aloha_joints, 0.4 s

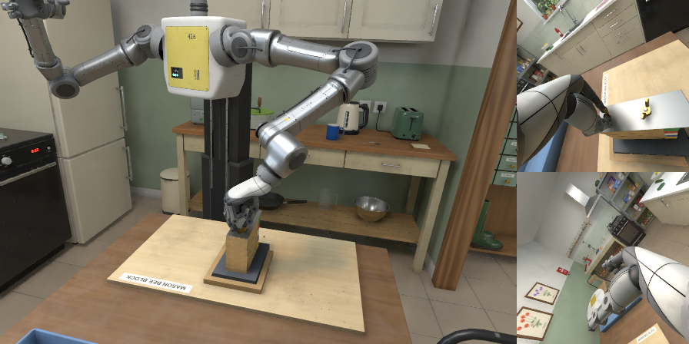R joints 43 44 -1 119 -106 61 -80, 555 -81 1475, 5 100 -3, 98 -6 -18, 104, tips 9 -10 133, 25 112 135, 7 113 135, -11 113 131. L joints -8 86 -29 115 93 -26 -36, 415 478 945, 0 0 -100, -69 73 0, 4, tips 16 -37 133, 16 -68 136, 7 -48 69, -11 -46 61. Torso joints 903. Camera 1005 912 1370, -78 -51 -35, -56 83 4
[-0.134, 1.506, -0.501, 2.013, 1.629, -0.449, -0.627, 0.04, 0.016, -0.037, 0.133, 0.016, -0.068, 0.136, 0.007, -0.048, 0.069, -0.011, -0.046, 0.061, 0.748, 0.763, -0.013, 2.084, -1.854, 1.066, -1.390, 1.00, 0.009, -0.010, 0.133, 0.025, 0.112, 0.135, 0.007, 0.113, 0.135, -0.011, 0.113, 0.131, 0.903]

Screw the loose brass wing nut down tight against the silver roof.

[-0.341, 1.386, -0.327, 2.097, 0.986, -0.465, 0.110, 0.13, 0.015, -0.029, 0.134, 0.016, -0.072, 0.136, 0.006, -0.047, 0.080, -0.011, -0.044, 0.071, 0.746, 0.763, -0.012, 2.084, -1.854, 1.065, -1.392, 1.00, 0.009, -0.010, 0.133, 0.025, 0.112, 0.135, 0.007, 0.113, 0.135, -0.011, 0.113, 0.131, 0.904]
